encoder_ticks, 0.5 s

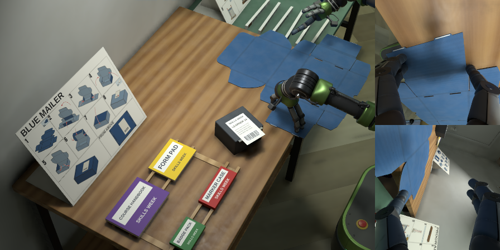R joints 17 20 65 50 -69 -106, 667 -177 90, 39 92 -4, -30 17 94, 119, tips 0 -69 146, 12 67 147, -12 67 147. L joints 8 3 99 23 -71 152, 530 228 17, -7 -9 -99, 93 -37 -3, 117, tips 0 67 146, 12 -67 147, -12 -67 147. Torso joints 616. Base. Camera 160 1466 1444, 34 -55 -76, -85 -53 0
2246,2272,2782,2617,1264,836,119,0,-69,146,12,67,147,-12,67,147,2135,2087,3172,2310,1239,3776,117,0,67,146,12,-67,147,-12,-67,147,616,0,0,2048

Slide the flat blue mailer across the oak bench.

2254,2256,2797,2618,1268,837,119,0,-69,145,12,68,146,-12,68,146,2067,2072,3226,2305,1211,3793,116,0,68,146,12,-65,147,-12,-67,146,616,0,0,2048
